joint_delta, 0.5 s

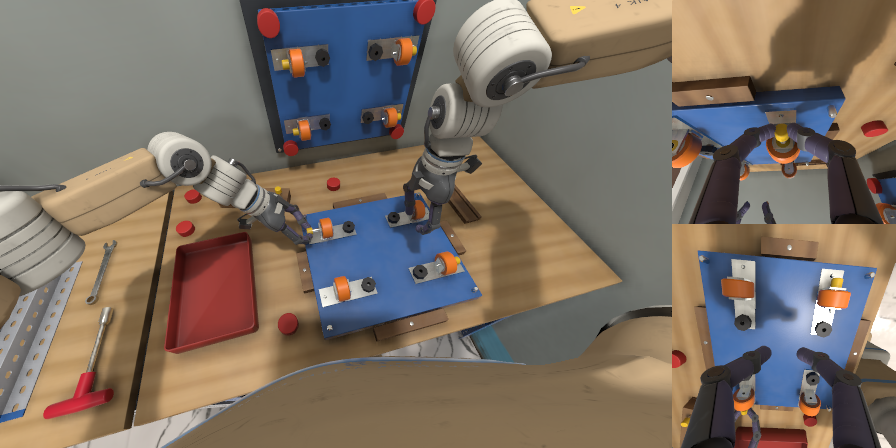R joints 116 36 -115 119 -72 13 -11, 347 -254 145, 0 0 -100, -100 -4 0, 29, tips 0 -23 146, 0 23 147. L joints 75 8 -83 67 -60 4 -38, 434 -31 57, -2 -57 -82, 100 -4 0, 9, tips 0 11 144, 0 -15 145. Torso joints 514. Base. Camera 92 -17 553, 56 -14 -81, -25 -97 0

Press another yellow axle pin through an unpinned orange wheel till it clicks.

R500501500500500500499499t500500500i500500500 L503455495457509503503491t500463472i500553454 B500500500
